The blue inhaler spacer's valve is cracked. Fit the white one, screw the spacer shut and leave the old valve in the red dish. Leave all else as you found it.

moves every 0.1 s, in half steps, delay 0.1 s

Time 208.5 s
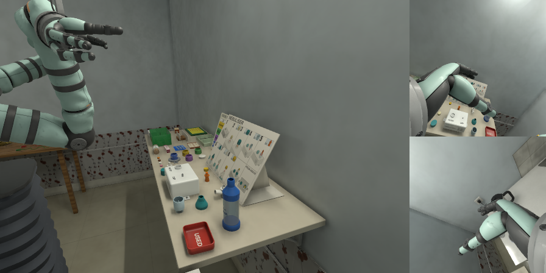C518 R460489341598514489485538409081t513490603i518589604m503590605e406541395 L405477441567535435428510431081t513510603i518411604m503411605e323483515

L498496499500500500500
hold
L498494499
L498494499 B502500499
B508500495
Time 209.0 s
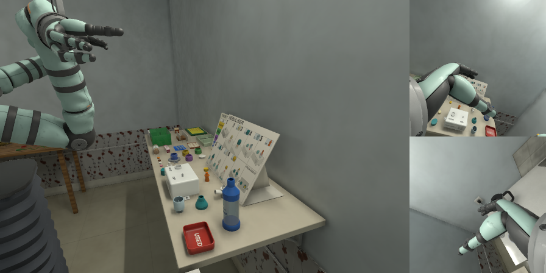C518 R460489341598514489485538409081t513490603i518589604m503590605e406542395 L405478441567535435428509431081t513510603i518411604m503411605e323483515

B516500488
R507498502500500502500 B525499481
B534499475
B542499470
B549498465
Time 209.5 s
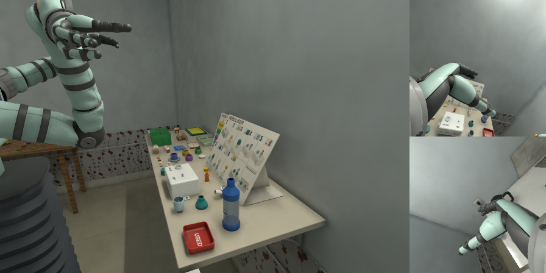C518 R466488337597514483479538410081t513490603i518589604m503590605e415541396 L418477441563535430424510436081t513510603i518411604m503411605e338484520

B553498461
R501498498 B557498458
B560497456
B561497456
B561497456
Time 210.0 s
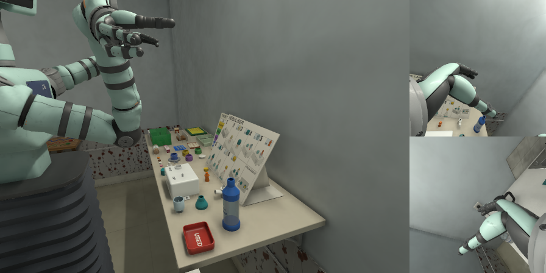C518 R483489330594514468465538415081t513490603i518589604m503590605e441541395 L452478440551535421415509449081t513510603i518411604m503411605e383483529

B559497457
B556498459
B552498462
B546498467
B539499472
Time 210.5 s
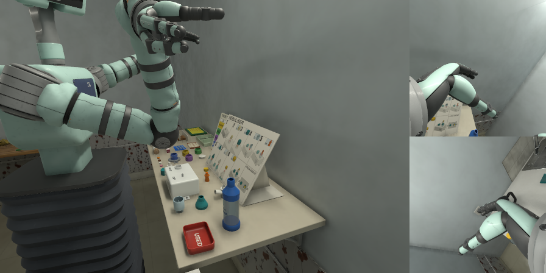C518 R499489319587515453452538421081t513490603i518589604m503590605e467541390 L486478433538535414408509463081t513510603i518411604m503411605e432483531

B531499477
B523499483
B514500490
hold
hold
